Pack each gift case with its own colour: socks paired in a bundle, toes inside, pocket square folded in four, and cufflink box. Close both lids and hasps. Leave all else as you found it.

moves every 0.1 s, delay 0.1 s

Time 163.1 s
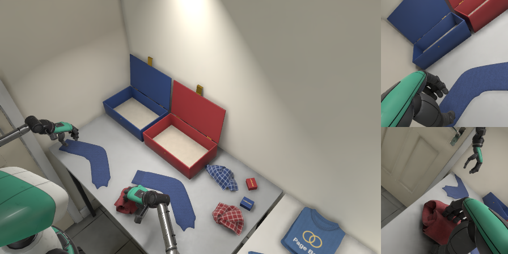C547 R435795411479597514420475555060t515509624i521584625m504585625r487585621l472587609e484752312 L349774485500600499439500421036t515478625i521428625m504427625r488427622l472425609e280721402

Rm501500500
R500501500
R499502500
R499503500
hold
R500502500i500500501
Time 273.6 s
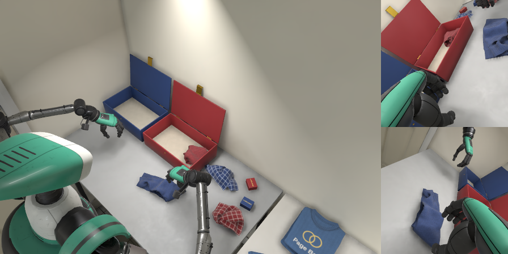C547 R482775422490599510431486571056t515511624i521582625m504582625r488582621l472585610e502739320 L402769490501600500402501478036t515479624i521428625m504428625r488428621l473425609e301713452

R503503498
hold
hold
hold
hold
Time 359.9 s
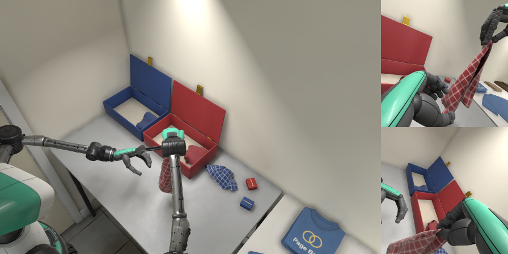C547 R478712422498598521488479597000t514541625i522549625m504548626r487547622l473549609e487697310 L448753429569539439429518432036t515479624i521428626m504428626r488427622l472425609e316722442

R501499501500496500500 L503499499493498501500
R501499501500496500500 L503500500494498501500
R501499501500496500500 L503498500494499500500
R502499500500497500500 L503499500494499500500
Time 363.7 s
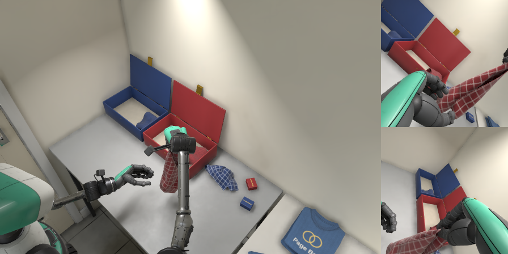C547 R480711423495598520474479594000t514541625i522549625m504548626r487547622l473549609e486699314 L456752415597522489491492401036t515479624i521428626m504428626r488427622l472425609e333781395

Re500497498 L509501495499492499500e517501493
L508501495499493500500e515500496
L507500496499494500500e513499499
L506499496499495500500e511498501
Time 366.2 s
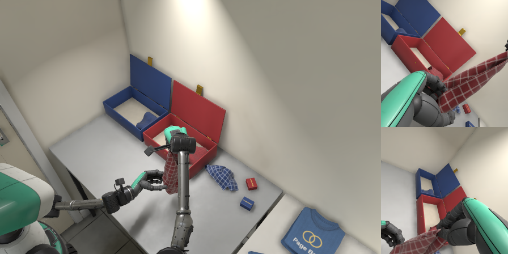C547 R480711423495598520474479594000t514541625i522549625m504548626r487547622l473549609e486698313 L471756413598521504506490401036t515479624i521428626m504428626r488427622l472425609e349777399

L500499500
hold
hold
hold
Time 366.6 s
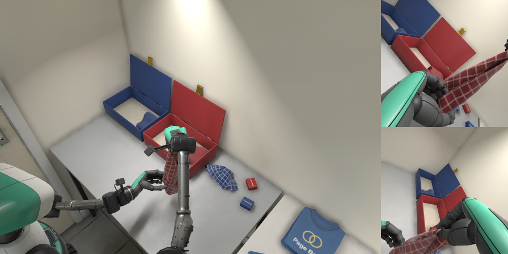C547 R480711423495598520474479594000t514541625i522549625m504548626r487547622l473549609e486698313 L471755413598521504506490401036t515479624i521428626m504428626r488427622l472425609e350777399

hold
hold
Li500501500m500501500r500501500
L501500500t500495500i500506500m500506500r500506500l500504500
L503501500
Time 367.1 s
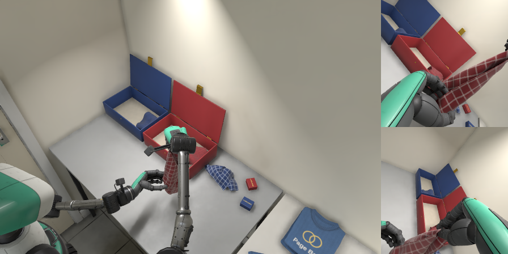C547 R480711423495598520474479594000t514541625i522549625m504548626r487547622l473549609e486698313 L471755413598521504506490401035t515479624i521428626m504428626r488427622l472425609e350777399

L504501501t500495500i500506500m500506500r500506500l500505500
L504501501t500496500i500506500m500506500r500506500l500505500
Lt500496500i500506500m500506500r500506500l500505500
Lt500495500i500506500m500506500r500506499l500505500
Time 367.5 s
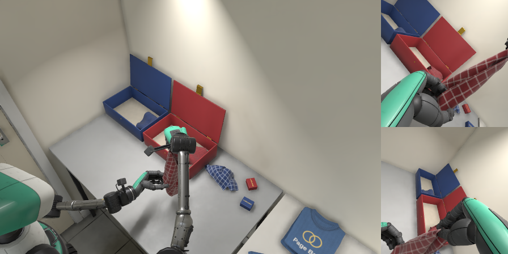C547 R480711423495598520474479594000t514541625i522549625m504548626r487547622l473549609e486698313 L472756413598521504506490401022t515473624i521436626m504436626r488435622l472431609e351777399

Lt500495500i500506500m500506500r500506499l500505500
Lt500495500i500506500m500506500r500505500l500506500
L500500500t500495500i500507500m500506500r500504500l500506500
Lt500495500i500507500m500506500r500505500l500506500
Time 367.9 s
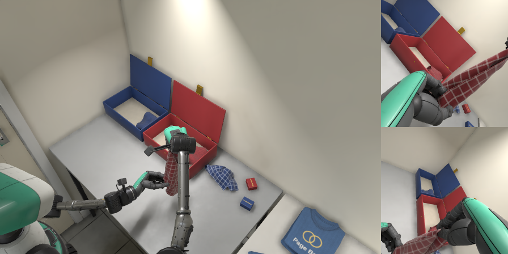C547 R480711423495598520474479594000t514541625i522549625m504548626r487547622l473549609e486698313 L473756413598521504506490401008t515467625i521443626m504444626r488442621l472437609e351777399

Lt500495500i500507499m500506500r500505500l500506500
Lt500495500i500506498m500506499r500505500l500506500
Lt500494500r500505500l500506500
Lt500492499r500505500l500506500
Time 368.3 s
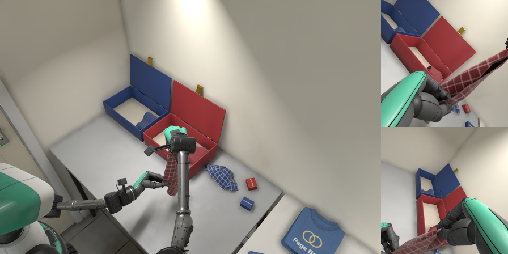C547 R480711423495598520474479594000t514541625i522549625m504548626r487547622l473549609e486698313 L473756413598521504506490401000t515463625i521450626m504451626r488448622l472445610e351777399

Lt500493498
Lt501486495i499508497m501505498
Lt502479491i498512495m501507496
Lt503477490i498513495m501508496
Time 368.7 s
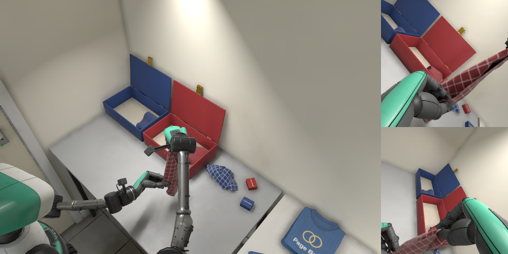C547 R480711423495598520474479594000t514541625i522549625m504548626r487547622l473549609e486698313 L473756413598521504506490401000t514461625i522449626m504451626r488453622l472451610e351777399

hold
hold
hold
hold
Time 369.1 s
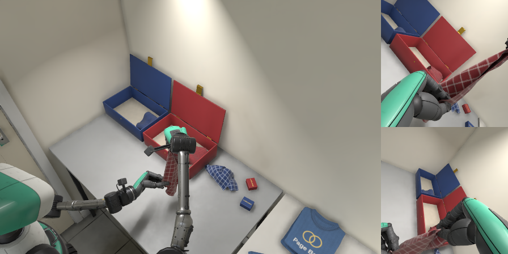C547 R480711423495598520474479594000t514541625i522549625m504548626r487547622l473549609e486698313 L473756413598521504506489401000t514460625i520450625m504452626r488453622l472451610e351777399

hold
hold
R499500499500501500500 L497499501501501501500
R498501498500502501500 L494499503502502502500
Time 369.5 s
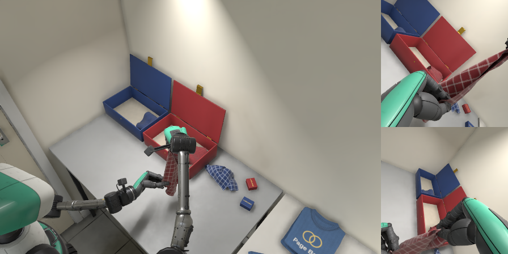C547 R480711423495598520474479594000t514541625i522549625m504548626r487547622l473549609e486698313 L473756413598521504506489401000t514460625i520450625m504452626r488453622l472451610e351777399

R498502497501503501500 L491498504503502503500
R498503497501504501500 L490498505503503504500
R497504496500505501500 L490497506503503505500
R497503496500505502500 L490496507503503505500
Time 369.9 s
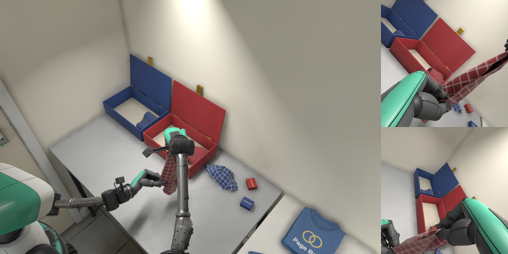C547 R479712422494598521478478595000t514541625i522549625m504548626r487547622l473549609e487698311 L470756415597525502503493400000t514460625i520450625m504452626r488453622l472451610e348777401

R496504496500505502500 L489495507504504506500e490494516
R496504496500506502500 L487495507504504506500e488493518
R496504495500507501500 L486496507504505507500
R496504495501507502500 L486497506505505507500
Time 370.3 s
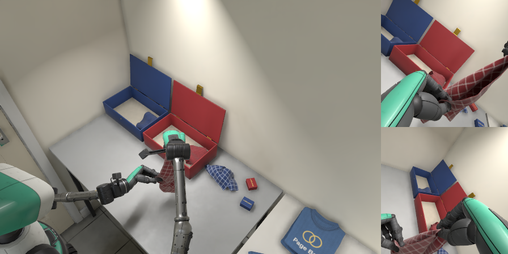C547 R478714421493597521486478597000t514541625i522549625m504548626r487547622l473549609e487699308 L465754418595532498499498400000t513460625i521450625m504452626r488453622l472451610e344775407

R495505494501507502500 L485498507505505507500
R496506494501507502500 L484499507505505508500t504478491
R495506494500508502500 L484498508505505508500
R495505494500508502500 L484497508506506508500
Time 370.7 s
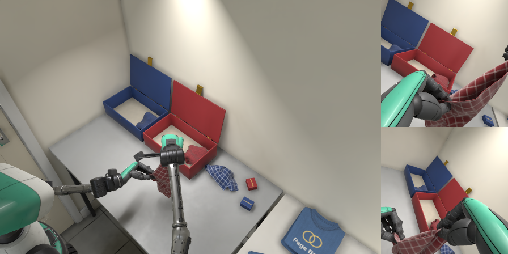C547 R476716419493597523496477597000t514541625i522549625m504548626r487547622l473549609e488699304 L459754421591542494492504400000t513460625i521450625m504452626r488453622l472451610e338772413

R494505494500508502500 L484496508506506509500e484485519
R495506494501508502500 L484495508506506509500e485483520
R495506494501509503500 L484494508506506509500
R495506493500509503500 L485494508506506509500
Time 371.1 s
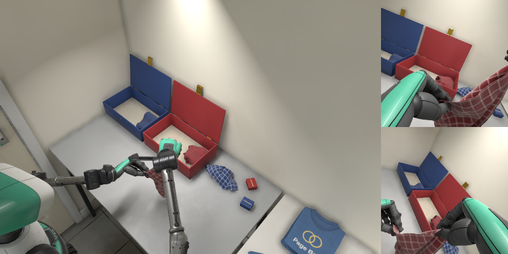C547 R474718417493597525508476597000t514541625i522549625m504548626r487547622l473549609e488699300 L452753424584553491483511402000t513460625i520451625m504452626r488453622l472451610e331766420

R495506493500509502500 L485492507506506509500
R495507493500509502500e500498492 L486492507506506509500
R495507493500509502500e499496494 L487491507506507509500
R495506493500509502500 L488491506506507510500
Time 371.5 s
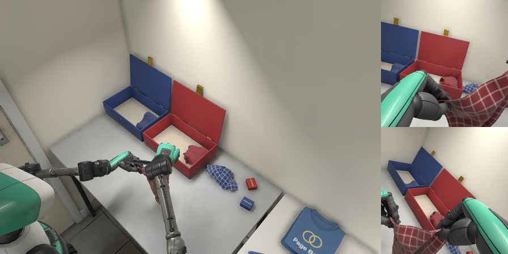C547 R472721414493596526521476595000t514541625i522549625m504548626r487547622l473549609e488699297 L446751427577563490473516405000t513460625i520451625m504452626r488453622l472451610e326760426

R494505494501509502500 L488488506506506509500
R494507493501509503500 L488490505506506509500
R495506494500509503500 L490488505506506509500
R495506494500508502500 L491488505506506509500
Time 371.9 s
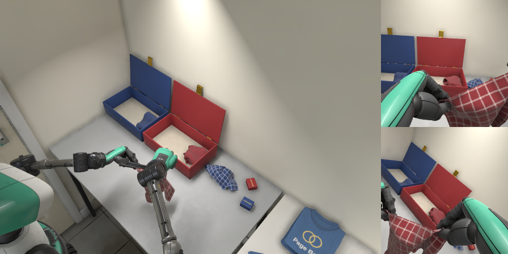C547 R470724411493596528534476591000t514541625i522549625m504548626r487547622l473549609e488698294 L441747430567573489463520409000t513460625i520451625m504452626r488453622l472451610e323753431

R495506494500508502500 L492488504506506509500
R495506493500508502500 L492488504506506509500
R495506494501508502500 L492488503505505508500
R496505494501508502500 L493488503505505508500
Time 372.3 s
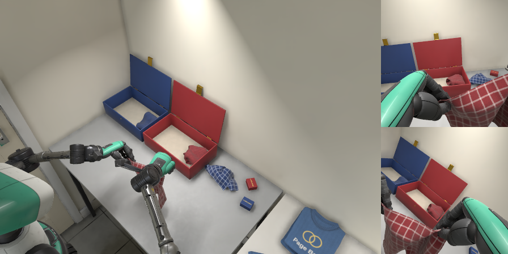C547 R468726409493595529545477586000t514541625i522549625m504548626r487547622l473549609e488699293 L437743431556582490453522415000t513460624i520451625m504452626r488453622l472451610e323747435

R496505495501508502500 L494488502505505508500
R496504495500507502500 L495489502505505508500
R495505495500506502500 L496489502504505507500
R496504495500506502500 L497489501504505506500
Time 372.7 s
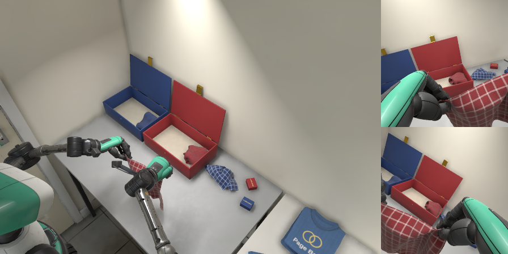C547 R466728407494595531554477581000t514541625i522549625m504548626r487547622l473549609e488699293 L434738433547588493445523420000t513460624i520451625m504452626r488453622l472451610e325742438

R496504495500506501500 L497489500504504506500
R497504496500506501500 L497491500504503506500
R497504496500505501500 L498492500503503505500
R498503497500504501500 L499492500503503504500
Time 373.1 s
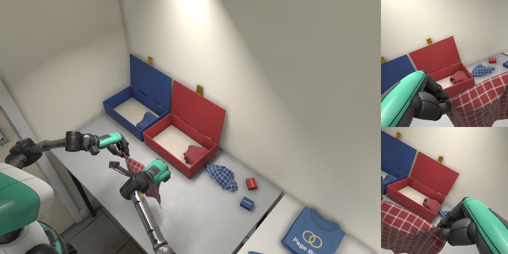C547 R465730405494595532561478576000t514541625i522549625m504548626r487547622l473549609e488700293 L433734433539592495438522424000t513460624i520451625m504452626r488453622l472451610e328738440

R497502497500504501500 L499493499503503504500
R497502498500503501500 L499494499502502503500
L500496500501501502500
hold
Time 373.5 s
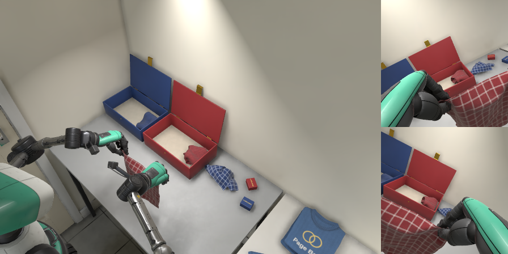C547 R464731404495594532566479572000t514541625i522549625m504548626r487547622l473549609e488700294 L432732433534594497434521428000t513460624i520451625m504452626r488453622l472451610e330736441

L500500500
hold
hold
hold
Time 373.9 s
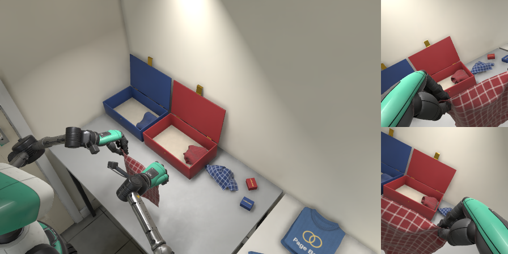C547 R464731404495595532566479572000t514541625i522549625m504548626r487547622l473549609e488700294 L432732433533594497434521428000t513460624i520451625m504452626r488453622l472451610e330736441

hold
hold
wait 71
R495500494500501501500e499495497 L495500495
R491500489499501501500 L491500490499500501500e494497502
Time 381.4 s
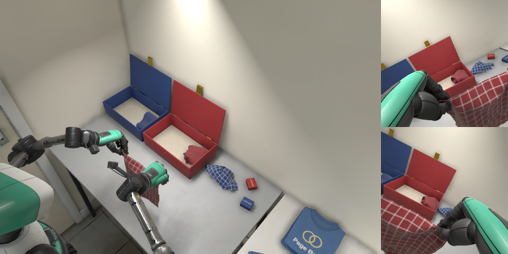C547 R464731404495595532566479572000t514541625i522549625m504547626r487547622l473549609e488700294 L432732433533594497434521428000t513460624i520451625m504452626r488453622l472451610e330736441

R487500485498500502500 L487500486498500502500
R486499485498500502500 L486499485498500502500
R485500484498500502500 L485501484498501502500
R485501484498500502500 L485501484498501502500
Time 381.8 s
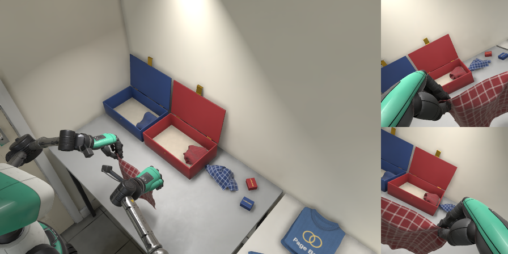C547 R459732398492595531567482572000t514541625i522549625m504548626r487547622l473549609e488698291 L427732427531595495434518427000t513460624i520451625m504452626r488453622l472451610e328735441

R486501484497500502500 L485502484498500503500
R486502484497500502500 L486502484497500503500
R487502485497500502500 L487503486497500503500
R488503487497500503500 L488503487497500502500
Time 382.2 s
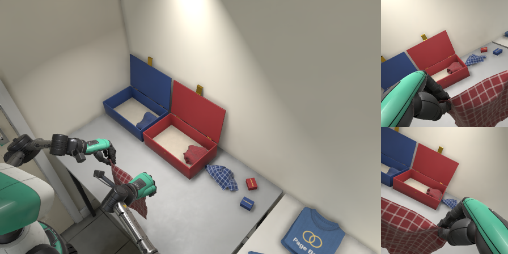C547 R453732392490596527567486573000t514541625i522549625m504548626r487547622l473549609e487698289 L421732421528596492433514427000t513460624i520451625m504452626r488453622l472451610e326735441

R490503489497500503500 L490504490498500502500
R492504491497500503500 L492505492498500503500
R495505495498500502500 L495506495498500503500
R499507498498500502500 L499508498497501502500
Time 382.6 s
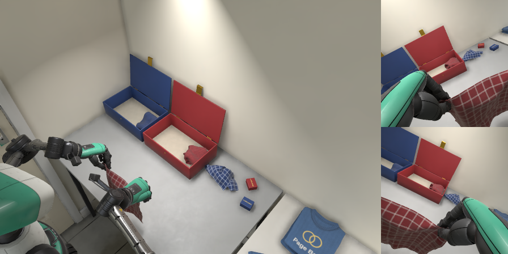C547 R449734387486596524568492573000t514541625i522549625m504548626r487547622l473549609e487699287 L417734417525596489433509427000t513460624i520451625m504452626r488453622l472451610e325735441

R503513503498500502500 L503513503497501502500
R506519507498500502500 L506519507498500502500
R508524510498500501500 L509523510499500502500
R511525511498500501500e502507505 L511525512499500501500
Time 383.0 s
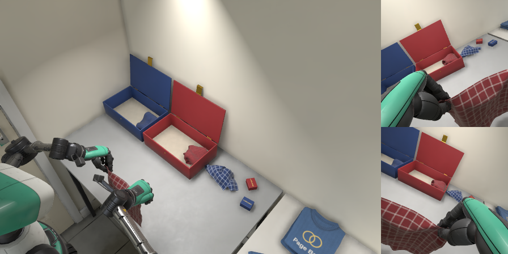C547 R450740389484596521568495573000t514541625i522549625m504548626r487547622l473549609e488700288 L418740418522596486432505427000t513460624i520451625m504452626r488453622l472451610e323737440

R512523513498500502500e502505505 L512523512498500501500
R512521513 L512521513498500502500
R512520513498500502500 L513519514498500502500
R513520514 L513520514498500502500
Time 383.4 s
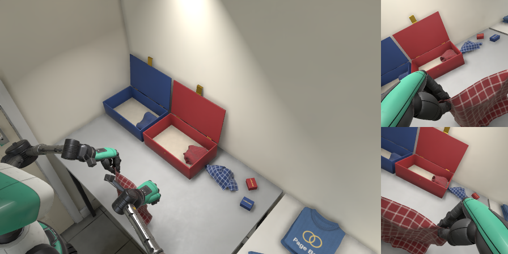C547 R455749394482597519568499573000t514541625i522549625m504548626r487547622l473549609e488703291 L423750423520597483432501427000t514460624i520451625m504452626r488453622l472451610e323740438

R514519515498500502500 L514518515498500501500
R514518516498500502500 L515518516498500501500
R515518516498501502500 L515518516498500502500
R515517516498501502500 L515518516498499502500
